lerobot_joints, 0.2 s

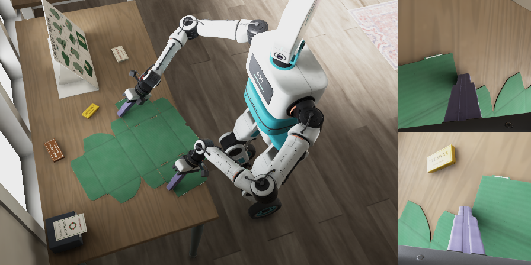R joints 75 38 -94 79 47 -50 -50, 687 -244 19, 63 -1 -78, -74 -32 -59, 0. L joints 76 37 -99 104 37 -74 3, 572 186 16, 58 14 -80, 78 20 60, 0. Torso joints 341. Base. Camera 754 818 1514, -22 -48 -85, -94 33 6
{"right_j1.pos": 75.3, "right_j2.pos": 38.5, "right_j3.pos": -93.5, "right_j4.pos": 78.7, "right_j5.pos": 47.2, "right_j6.pos": -50.3, "right_j7.pos": -50.5, "right_grip.pos": 0, "left_j1.pos": 76.4, "left_j2.pos": 37.4, "left_j3.pos": -99.2, "left_j4.pos": 103.5, "left_j5.pos": 37.1, "left_j6.pos": -74.0, "left_j7.pos": 3.5, "left_grip.pos": 0, "t1.pos": 340.7, "forward.pos": 0.0, "left.pos": 0.0, "turn_left.pos": 0.0}

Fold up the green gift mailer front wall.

{"right_j1.pos": 75.9, "right_j2.pos": 40.4, "right_j3.pos": -95.5, "right_j4.pos": 88.5, "right_j5.pos": 42.6, "right_j6.pos": -57.8, "right_j7.pos": -38.7, "right_grip.pos": 0, "left_j1.pos": 76.8, "left_j2.pos": 42.1, "left_j3.pos": -100.1, "left_j4.pos": 105.7, "left_j5.pos": 36.9, "left_j6.pos": -69.9, "left_j7.pos": -1.2, "left_grip.pos": 0, "t1.pos": 340.2, "forward.pos": 0.1, "left.pos": 0.0, "turn_left.pos": 0.0}
